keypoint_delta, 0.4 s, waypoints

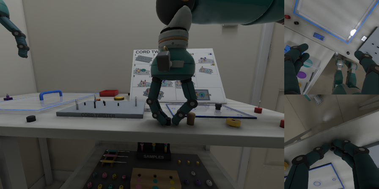R 63 90 226, 0 100 1, -92 0 38, 9, tips 0 -14 145, 12 12 147, -12 12 147. L -411 -76 294, 0 100 0, 93 0 37, 102, tips 0 61 146, 12 -59 147, -12 -59 147. Base. Head -11 9. Camera 109, 0 16 99, 100 0 0

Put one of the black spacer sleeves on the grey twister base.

R500495501491500504508500497t500504500i500497500m500497500 L398549494464500508533499489t500490500i500518500m500518500
